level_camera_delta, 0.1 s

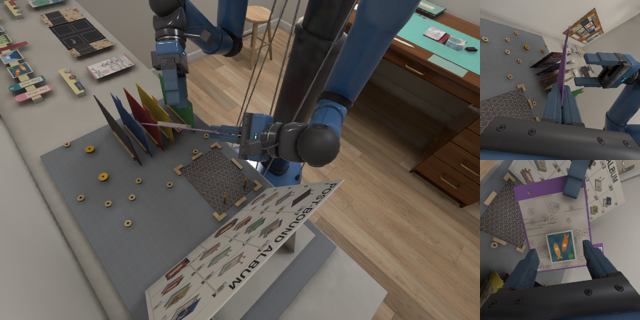R -115 400 436, 14 66 -74, -6 -74 -67, 75. L -18 411 356, -85 35 39, 7 -66 75, 6. Base. Camera 670, 7 82 57, 100 -8 0

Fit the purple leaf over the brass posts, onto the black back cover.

R500501499 L500500500500500500494 B500500500
